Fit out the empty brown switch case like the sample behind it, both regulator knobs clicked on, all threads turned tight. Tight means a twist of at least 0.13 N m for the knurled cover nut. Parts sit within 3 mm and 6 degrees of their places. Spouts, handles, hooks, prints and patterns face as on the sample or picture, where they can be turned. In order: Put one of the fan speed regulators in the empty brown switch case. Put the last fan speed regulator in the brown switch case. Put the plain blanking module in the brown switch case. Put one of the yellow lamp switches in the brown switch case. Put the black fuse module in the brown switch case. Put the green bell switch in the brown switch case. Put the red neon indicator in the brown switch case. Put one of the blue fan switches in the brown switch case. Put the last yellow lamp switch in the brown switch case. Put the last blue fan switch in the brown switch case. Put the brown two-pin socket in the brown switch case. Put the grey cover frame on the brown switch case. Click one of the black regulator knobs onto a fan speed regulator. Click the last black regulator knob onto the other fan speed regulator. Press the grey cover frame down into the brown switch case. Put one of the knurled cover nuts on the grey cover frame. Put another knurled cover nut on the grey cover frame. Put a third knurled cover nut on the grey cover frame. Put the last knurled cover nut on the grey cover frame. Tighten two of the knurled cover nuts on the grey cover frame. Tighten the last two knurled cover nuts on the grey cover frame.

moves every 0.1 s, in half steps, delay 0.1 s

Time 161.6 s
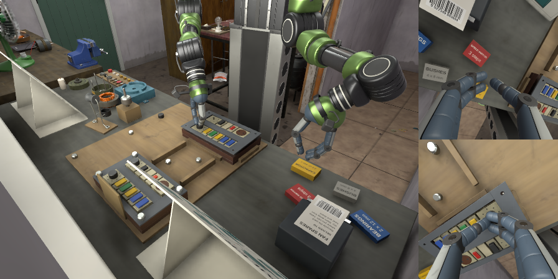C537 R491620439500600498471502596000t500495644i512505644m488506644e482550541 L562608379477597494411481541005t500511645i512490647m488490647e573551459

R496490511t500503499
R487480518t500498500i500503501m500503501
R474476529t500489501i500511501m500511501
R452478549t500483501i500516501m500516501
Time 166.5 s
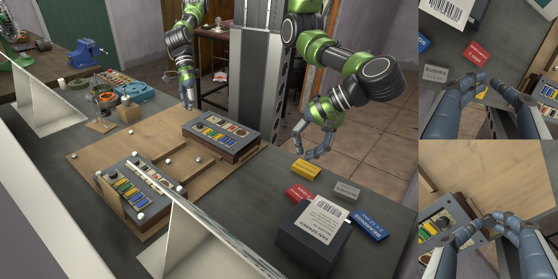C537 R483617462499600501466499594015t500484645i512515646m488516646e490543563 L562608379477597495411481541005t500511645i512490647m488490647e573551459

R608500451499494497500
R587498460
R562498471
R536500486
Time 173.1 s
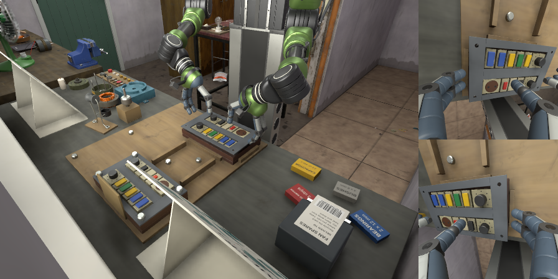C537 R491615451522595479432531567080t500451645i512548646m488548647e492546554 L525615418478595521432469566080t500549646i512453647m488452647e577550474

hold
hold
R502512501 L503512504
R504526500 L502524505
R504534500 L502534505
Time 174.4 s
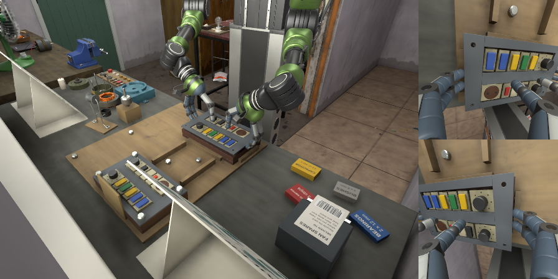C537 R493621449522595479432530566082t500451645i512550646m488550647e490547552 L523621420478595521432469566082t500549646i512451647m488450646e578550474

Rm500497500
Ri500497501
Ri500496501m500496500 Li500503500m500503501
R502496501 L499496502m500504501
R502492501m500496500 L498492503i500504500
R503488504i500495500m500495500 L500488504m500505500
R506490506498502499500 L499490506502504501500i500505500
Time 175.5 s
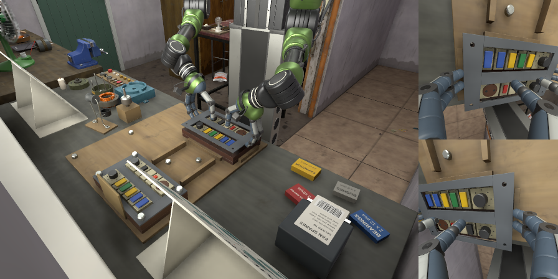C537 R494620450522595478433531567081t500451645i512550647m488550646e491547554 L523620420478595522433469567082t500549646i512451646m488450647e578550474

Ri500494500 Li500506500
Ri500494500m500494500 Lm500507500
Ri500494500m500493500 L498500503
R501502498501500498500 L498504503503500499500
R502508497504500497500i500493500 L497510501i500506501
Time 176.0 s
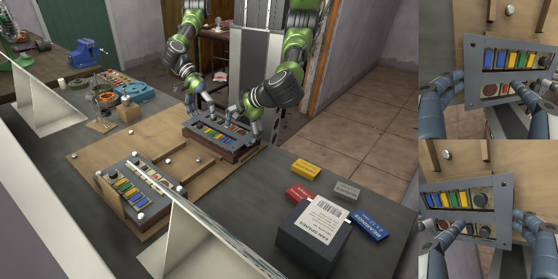C537 R494620450522595478433531567081t500451645i512549646m488549646e491546554 L523620420478595522433469567081t500549646i512451646m488451646e578550474

R502514497 L497516501503500499500m500507500
R502516497 L499518502
R501518498 L501518503i500507501
R501516498m500493501 L500516504m500508500
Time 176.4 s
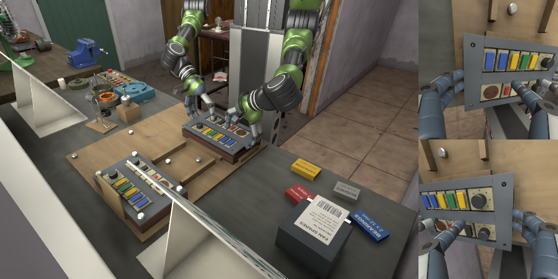C537 R494622450522595480433530568081t500451645i512549646m488549646e490547552 L523622420479595523432469567081t500549646i512451646m488451646e578550473

L498512503
Ri500493501m500493501 L498506503i500507500
R504500497m500492500
hold
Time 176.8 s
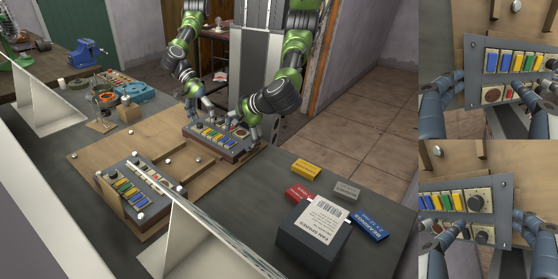C537 R494624450522595480433530568080t500451645i512549646m488549647e490547552 L523624420479595523432469567081t500549646i512452647m488451646e577551472

Ri500492500
Li500507500m500508500
R500498500 L502500501
R494498506 L507500495
R490498510 L512500491
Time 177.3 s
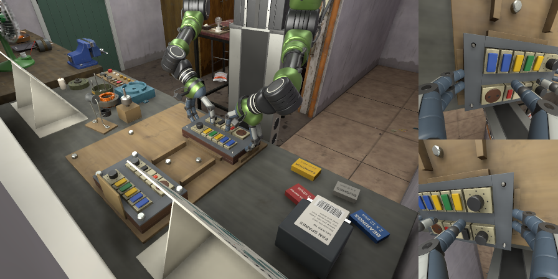C537 R494624450522595480433530568080t500451645i512548647m488548647e490547552 L523624420479595522432470567080t500549646i512452647m488452646e577551472

R486498513 L515498486
R487496515i500497500 L515496486i500503500
R488492514i500503500m500502500 L513492489i500497500m500498500
R490482510i500506500m500506500 L511482492i500495500m500494500
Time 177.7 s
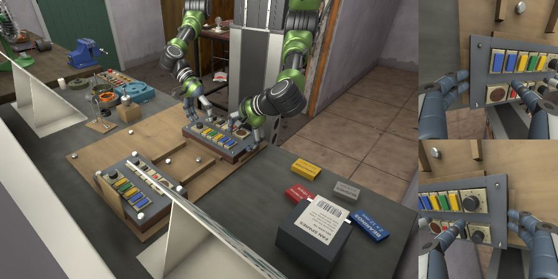C537 R492624452523595480433530568073t500451645i512542647m488542647e492547552 L525624418479595523432469567074t500549646i512458647m488459646e576551471

R490466506500498500500 L512470491i500494500
R469458501503490504500t500509500i500490500m500490500 L521456482500498500500t500492500i500510500m500510500
R435460498505478507500t500512500m500488500 L536442470497494501500t500488500
R401470492508468511500t500512500i500488500m500488500 L553442454493484501500t500488500i500512500m500512500
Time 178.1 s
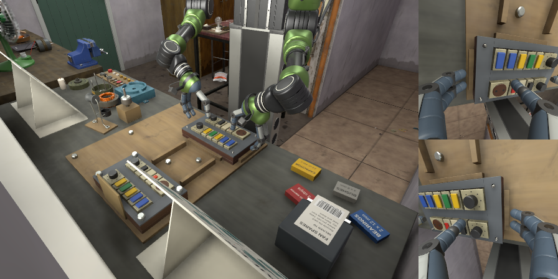C537 R489619453523595480432530567076t500452645i512545647m488545647e494546553 L528620416479595523432469567076t500548646i512455647m488455646e576551471

R380484492508462514500t500512500i500488500m500488500 L570456441486474501500t500488500i500512500m500512500
R373494493510458515500t500512500i500488500m500488500 L580474431484470500500t500488500i500512500m500512500
R372498495511456518500t500512500i500487500m500488500 L583484423482468499500t500488500i500512500m500512500
R372498495509456517500t500512500i500489500m500493500 L580486414483470497500t500487500i500513500m500512500
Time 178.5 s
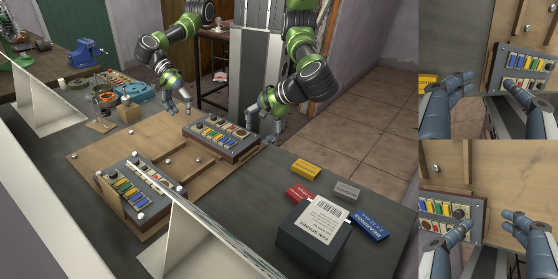C537 R471616452519597488418522552045t500468646i512529647m488529647e492550539 L538612406475596514425472560045t500533646i512470647m488471647e574551473

R372498495508458518500t500505500i500494500m500494500 L578488411486474497500t500487500i500513500m500512500
R373498493506458517500t500505500i500496500m500495500 L576490410488476498500t500487500i500513500m500512500
R373498493505458519500t500503499i500497499m500497499 L574490413489480496500t500497499i500502499m500502499
R379506494504460518500t500507498i500494498m500495498 L566490427490482497500t500494498i500505498m500505499
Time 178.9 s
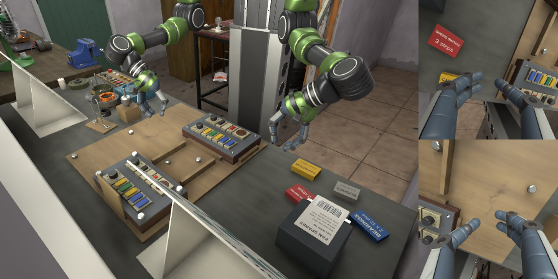C537 R448616451511599496405512530026t500478646i512520647m488521647e482551523 L551610390475597502416477548016t500518646i512485647m488485647e572551466

R390520495504462518500t500502499i500498499m500498499 L551492446493488496500t500498500i500502500m500501500
R416534499502470513500t500500501i500501501m500500501 L533496470497492498500t500494499i500505499m500504499
R447542500i500503501m500501501 L517496487t500492497i500507498m500506498
R478536502500492504500 Lt500498500i500501500m500502500
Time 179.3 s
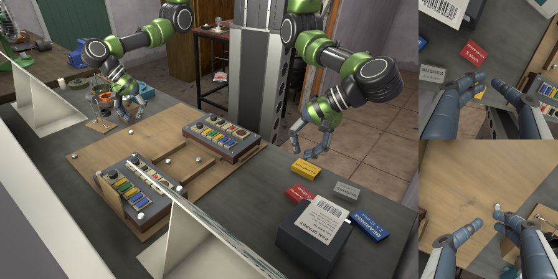C537 R429619450502600500400502508019t500482645i512516646m488518646e470550512 L561609379476597495411480542008t500513645i512489646m488488646e573551459

R495522502i500501500 Lt500499500i500501500
Lt500503502i500498501
Lt500499500i500501500m500501500
Lt500502501i500498501m500499501
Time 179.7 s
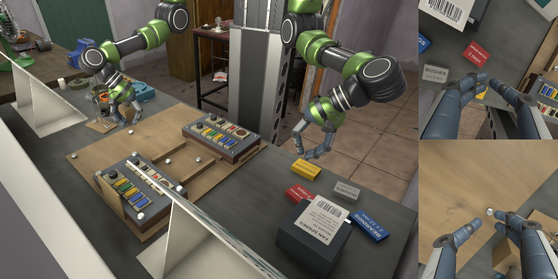C537 R426624450500600500400500505021t500480646i512519647m488518647e468549510 L562608379476597495411480541002t500510644i512491646m488490646e573551459

Lt500501501m500500501
hold
R499510502
R499524502
R499538502
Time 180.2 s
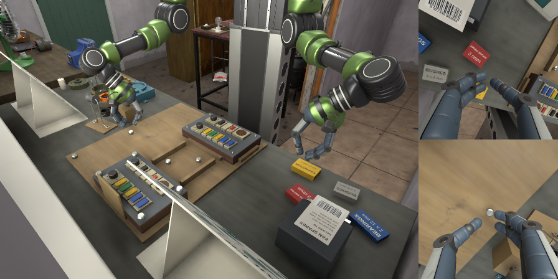C537 R426625450500600500400500505021t500480646i512519647m488518647e468549510 L562608379476597495411480541005t500512646i512490646m488490647e573551459

R500544500
R500540500
R500532500t500505500i500496500m500496500
R501520503t500506500i500495500m500495500
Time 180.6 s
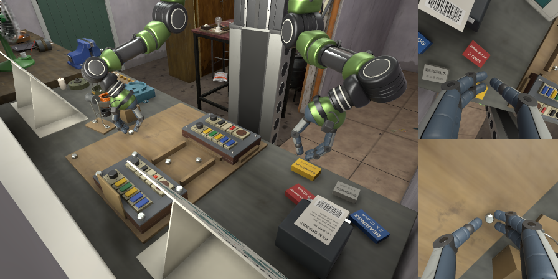C537 R426632449500600500400500505021t500480646i512519647m488518647e466548508 L562608379476597495411480541005t500512646i512490647m488490647e573551459

R501512503t500506500i500495500m500495500
Rt500506500i500495500m500495500
Rt500506500i500495500m500495500
Rt500501500i500495500m500500499
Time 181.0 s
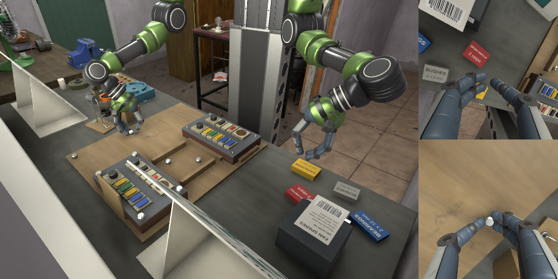C537 R426634449500600500400500505011t500486646i512513647m488514647e466548508 L562608379476597495411480541005t500512646i512490647m488490647e573551459

Rt500503498i500498499m500498499
Rt500506497i500497498m500495498
Rt500508497i500497498m500494498
R499492502
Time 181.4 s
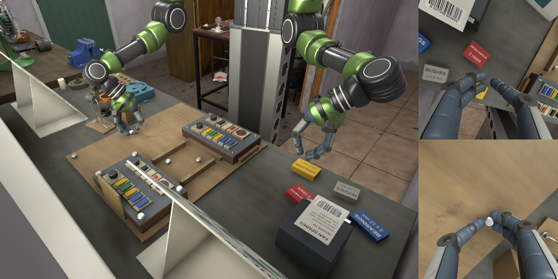C537 R426634449500600500400500505010t500486646i512512646m488513647e465548508 L562608379476597495411480541005t500512646i512490647m488490647e573551459

R499472502m500496499
R505440503t500506498
R515410506499498502500i500496498
R544406511497490505500
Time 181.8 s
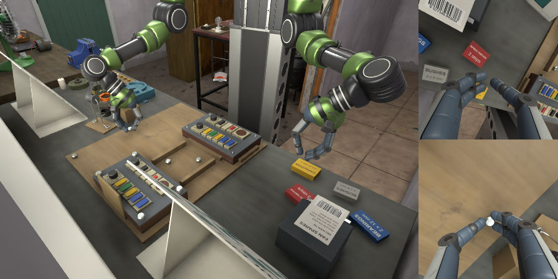C537 R426628449500600500400500505009t500488645i512512647m488513647e467549509 L561608379476597495411481541005t500512646i512490647m488490647e573551459

R581428518493482508500
R612458526491474508500
R628482529492468507500
R633494529494464503500i500496499m500494498
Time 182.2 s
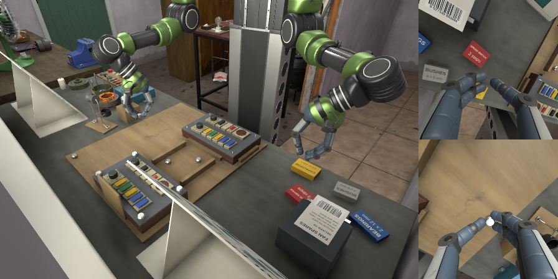C537 R439616452496600496400495494009t500488645i512512646m488514647e477551518 L562608379476597495411480541005t500512646i512490647m488490647e573551459

R633498529497462501500
R630500530501460498500
R630502530502458497500
R630502530505456496500
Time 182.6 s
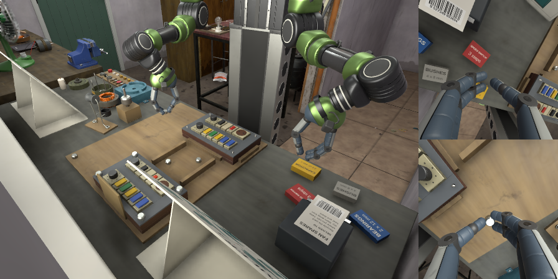C537 R462616457495600493404494472009t500488645i512512646m488513647e486551531 L562608379476597495411480541005t500512646i512490647m488490647e573551459

R631502528505456496500
R629502527506456497500
R627504528509456496500
R610502525509460496500
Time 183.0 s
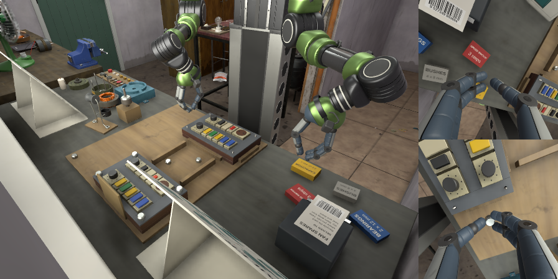C537 R485617461498600496415496448009t500488645i512512646m488513647e486550538 L562608379476597495411480541005t500512646i512490647m488490647e573551458

R585502520508470498500
R553502512504480497500
R527500506
R510500503
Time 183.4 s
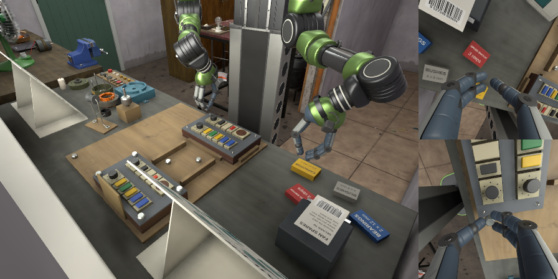C537 R499617464499600500425499434009t500488645i512512646m488513647e483550538 L562608379476597495411480541005t500512646i512490647m488490647e573551458

R503498502501500498500
hold
hold
R504512505497500501500
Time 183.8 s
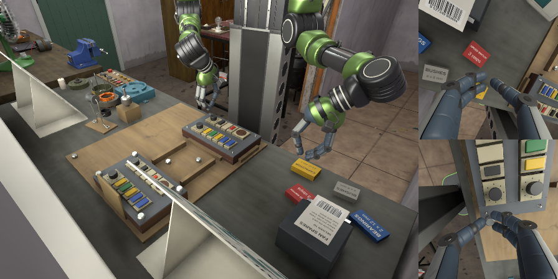C537 R499617464500600500426500433009t500488645i512512646m488513647e482550538 L562608379476597495411480541005t500512646i512490647m488490647e573551458

R508526509496500503500
R509532512496500503500
R508530509496500503500
R505524507
